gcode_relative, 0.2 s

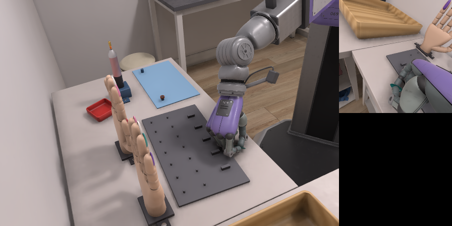R 645 -133 794, -6 27 -96, 99 -9 -9, 0, tips 18 39 103, 20 54 102, 7 32 72, -8 28 66, -17 31 57. Base. Camera 1126 35 1312, -64 -47 -61, -52 85 -11

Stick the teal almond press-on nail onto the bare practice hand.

G91 G1 X0.1 Y-0.2 Z1.5
M100 (middle) 0.1 1.0 0.5
M100 (ring) 0.1 1.1 -0.3
M100 (little) -0.7 -0.2 1.6
